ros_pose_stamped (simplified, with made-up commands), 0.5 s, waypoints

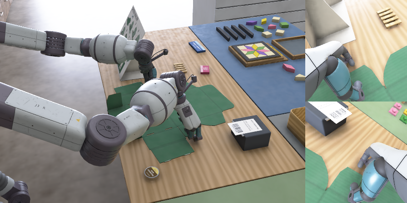R 830 -186 16, 12 32 -94, 8 -95 -31, 32, tips 23 22 137, 24 95 138, 9 54 93. L 828 191 14, 13 -31 -94, -6 -95 31, 32, tips 24 -22 137, 24 -95 139, 8 -54 93. Base. Camera 302 -1141 941, 29 76 -58, 92 -38 -4
right_pose: {position: {x: 0.8300, y: -0.1859, z: 0.0160}, orientation: {x: -0.984, y: -0.031, z: -0.067, w: 0.160}}
right_gripper: {position: 0.0322}
right_thumb: {thumb_x: 0.0235, thumb_y: 0.0220, thumb_z: 0.1367}
right_index: {index_x: 0.0238, index_y: 0.0946, index_z: 0.1381}
right_middle: {middle_x: 0.0086, middle_y: 0.0545, middle_z: 0.0930}
left_pose: {position: {x: 0.8277, y: 0.1912, z: 0.0141}, orientation: {x: 0.985, y: -0.021, z: 0.071, w: 0.158}}
left_gripper: {position: 0.0324}
left_thumb: {thumb_x: 0.0239, thumb_y: -0.0219, thumb_z: 0.1368}
left_index: {index_x: 0.0235, index_y: -0.0951, index_z: 0.1388}
left_middle: {middle_x: 0.0083, middle_y: -0.0543, middle_z: 0.0926}
base: {forward: 0.0000, left: 0.0000, turn_left: 0.000}

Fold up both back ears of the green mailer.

right_pose: {position: {x: 0.8295, y: -0.1659, z: 0.0039}, orientation: {x: -0.984, y: -0.031, z: -0.071, w: 0.157}}
right_gripper: {position: 0.0317}
right_thumb: {thumb_x: 0.0235, thumb_y: 0.0221, thumb_z: 0.1367}
right_index: {index_x: 0.0232, index_y: 0.0942, index_z: 0.1379}
right_middle: {middle_x: 0.0081, middle_y: 0.0541, middle_z: 0.0930}
left_pose: {position: {x: 0.8277, y: 0.1698, z: 0.0031}, orientation: {x: 0.985, y: -0.021, z: 0.072, w: 0.158}}
left_thumb: {thumb_x: 0.0239, thumb_y: -0.0214, thumb_z: 0.1361}
left_index: {index_x: 0.0232, index_y: -0.0942, index_z: 0.1392}
left_middle: {middle_x: 0.0083, middle_y: -0.0543, middle_z: 0.0925}
base: {forward: 0.0001, left: 0.0000, turn_left: 0.000}
